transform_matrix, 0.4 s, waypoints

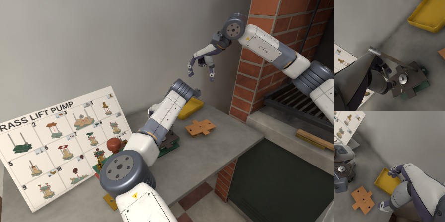R 652 -254 298, 0 0 -100, 97 25 0, 82, tips 15 -2 124, 23 95 126, 6 95 125, -10 40 66, -21 39 59. L 670 -59 119, 0 14 -99, -100 1 0, 12, tips 15 -27 124, 15 -65 126, 6 -44 74, -10 -40 66, -22 -39 59. Base. Camera 156 277 592, 68 -48 -55, -59 -81 -3
right matrix: -0.250 0.968 -0.003 0.652 0.968 0.250 -0.004 -0.254 -0.003 -0.004 -1.000 0.298; gripper: 0.082; thumb: 0.015 -0.002 0.124; index: 0.023 0.095 0.126; middle: 0.006 0.095 0.125; ring: -0.010 0.040 0.066; little: -0.021 0.039 0.059
left matrix: -0.010 -1.000 -0.001 0.670 -0.990 0.010 0.138 -0.059 -0.138 0.002 -0.990 0.119; gripper: 0.012; thumb: 0.015 -0.027 0.124; index: 0.015 -0.065 0.126; middle: 0.006 -0.044 0.074; ring: -0.010 -0.040 0.066; little: -0.022 -0.039 0.059
base: 0.000 0.000 0.000

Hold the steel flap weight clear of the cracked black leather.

right matrix: -0.250 0.968 -0.004 0.654 0.968 0.250 -0.005 -0.252 -0.003 -0.005 -1.000 0.298; gripper: 0.081; thumb: 0.015 -0.001 0.124; little: -0.021 0.039 0.060
left matrix: -0.010 -1.000 0.000 0.670 -0.990 0.010 0.139 -0.059 -0.139 0.001 -0.990 0.067; index: 0.015 -0.066 0.126; middle: 0.006 -0.043 0.074; little: -0.021 -0.039 0.059
